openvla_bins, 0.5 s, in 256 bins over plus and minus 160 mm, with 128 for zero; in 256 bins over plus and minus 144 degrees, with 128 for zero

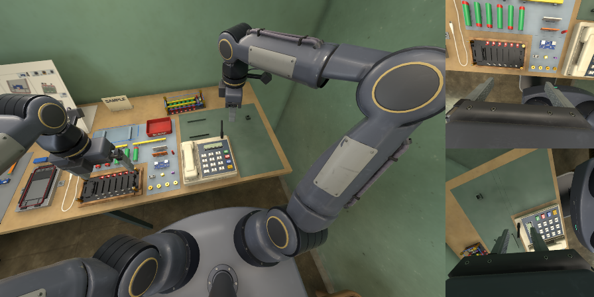R 34 -125 573, 1 54 84, -5 84 -54, 45. L -326 64 468, 0 54 84, 98 -17 11, 110. Base. Head -12 57. Camera 607, 0 -54 -84

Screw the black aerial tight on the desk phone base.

177 136 118 128 128 128 104 129 128 128 128 128 128 255 128 128 128 128 128
